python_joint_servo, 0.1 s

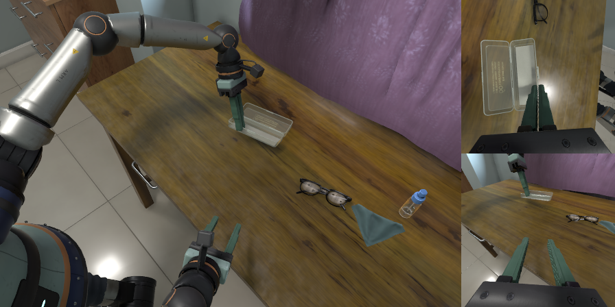R joints 109 4 -125 94 -37 -3 -27, 449 190 846, 21 84 -50, 96 -28 -7, 40. L joints -48 118 20 62 -31 71 -51, 470 493 828, 18 -40 -90, -46 -84 28, 2. Torso joints 197. Camera 488 -105 1508, -5 59 -80, 100 5 -2
right.servo_j([1.902, 0.066, -2.178, 1.636, -0.654, -0.057, -0.466])
right.gripper.move(0.040)
left.servo_j([-0.842, 2.060, 0.350, 1.080, -0.533, 1.247, -0.884])
left.gripper.move(0.002)
torso.move(0.197)

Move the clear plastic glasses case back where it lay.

left.servo_j([-0.830, 2.059, 0.323, 1.070, -0.520, 1.181, -0.759])
left.gripper.move(0.000)
